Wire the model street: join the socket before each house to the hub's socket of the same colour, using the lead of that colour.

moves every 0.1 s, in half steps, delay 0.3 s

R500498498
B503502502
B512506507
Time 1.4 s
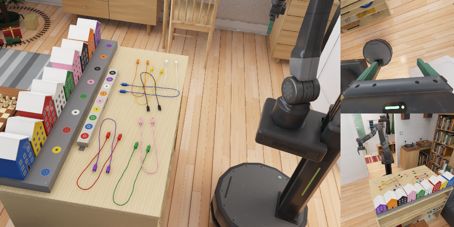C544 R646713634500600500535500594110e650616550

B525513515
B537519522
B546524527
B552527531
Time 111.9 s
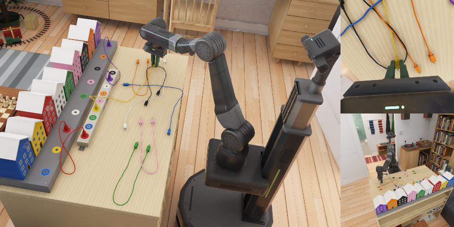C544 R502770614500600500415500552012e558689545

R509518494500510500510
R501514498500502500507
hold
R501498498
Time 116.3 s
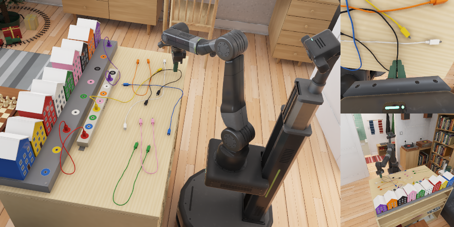C544 R529771607500600500491500600002e576680534

hold
hold
R501498498500500500516
hold
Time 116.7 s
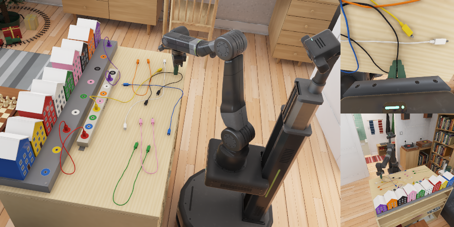C544 R529775607500600500491500600002e576680535

hold
hold
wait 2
R500496498
R500490498
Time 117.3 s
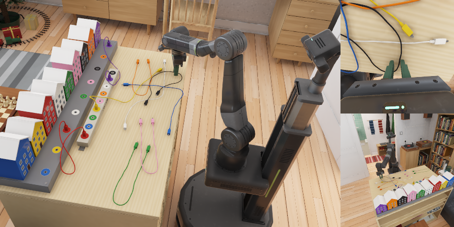C544 R530775607500600500491500600018e576680535

R501482498
R501472498
R501468498502500500506
R500468498
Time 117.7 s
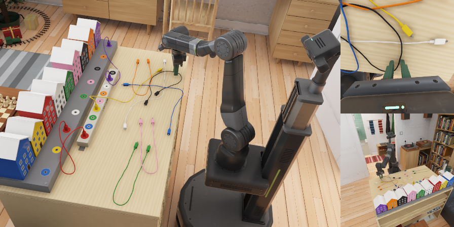C544 R529774607500600500491500600018e576680535

R489462505500510500500
R470452519500526500500
R451454530500548500500
R443470536500570500500
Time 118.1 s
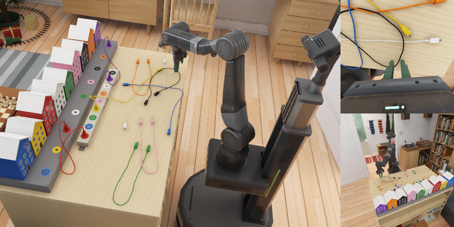C544 R529768606500600500491500600018e577679533

R441486538500582500500
R439496539500586500500
R439498537500588502500
R439498537500588502500
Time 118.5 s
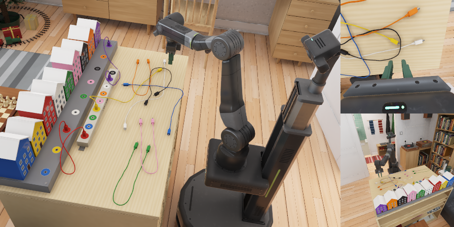C544 R520759612500600500525500597024e572682538

R437500539500586502500
R432504543500584500500
R437514539502568500500
R448526533502540500500
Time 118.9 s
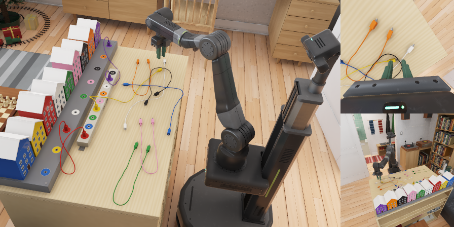C544 R507759621500600500578500563024e561689546

R468526520500516502500
R486520509
R498510500
hold
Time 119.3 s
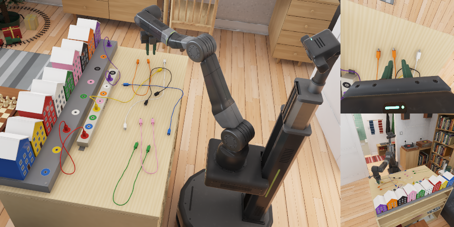C544 R494762629501600500598499520024e549699556

hold
hold
R512498491500498500492
R525498484500490500500
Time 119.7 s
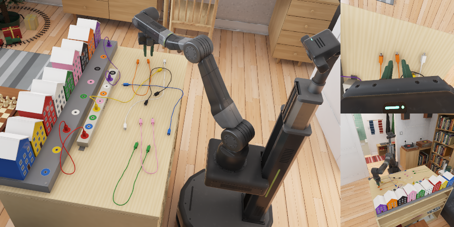C544 R492765631500600500598500518024e548701557

R538496477502470500500
R547498471500448500500
R552496465500430500500
R555496465500420500500
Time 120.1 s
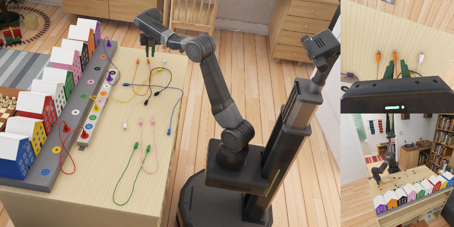C544 R495765629500600500597500524016e550699556

R555498465500416500500
R556500466500420500500
R552504467500436500500
R546506469500456500500
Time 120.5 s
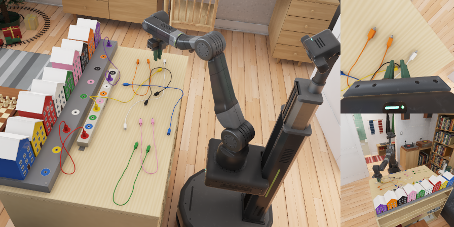C544 R506765622500600500572500570016e558691549

R530508479500476498500
R512508491
hold
hold
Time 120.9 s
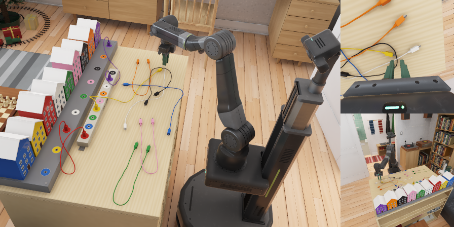C544 R516766616500600500537500593016e567685542

hold
R501506498500502502500
R503514497500506502500
R505524497500512500500
R505530497500514500500
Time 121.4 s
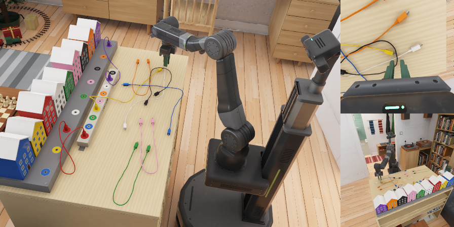C544 R517767616500600500536500593016e567685542

R503528497500510500500
R501518498
R501508498
hold
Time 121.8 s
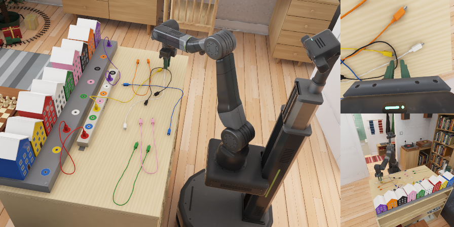C544 R517772615500600500542500591016e567685543

hold
R500498498502500500484
hold
hold
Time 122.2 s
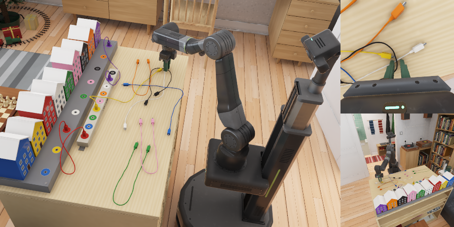C544 R517775615500600500544500590016e566685543

R501498498
hold
hold
hold
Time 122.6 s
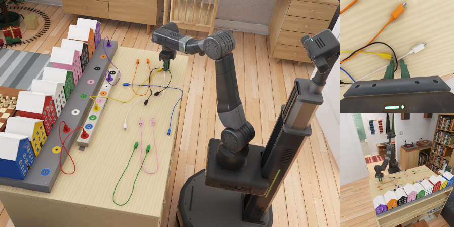C544 R517775615500600500544499590014e566685543

hold
R504494501
R507488504
R511474502
R514464497
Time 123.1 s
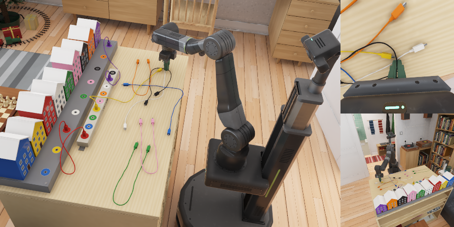C544 R517775615500600500544499590002e566685543

R525460486500506500500
R536464477500512500500
R542472470500516500500
R544482467500518500500
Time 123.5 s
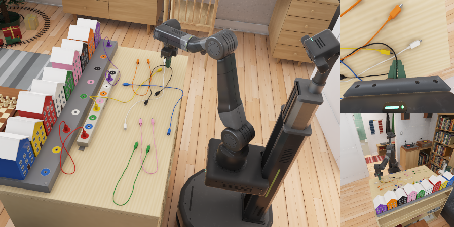C544 R519770616500600501544499590002e568684542

R543498463500520500500
R542512459500520500500
R537526463500514500500
R528534471500508500500
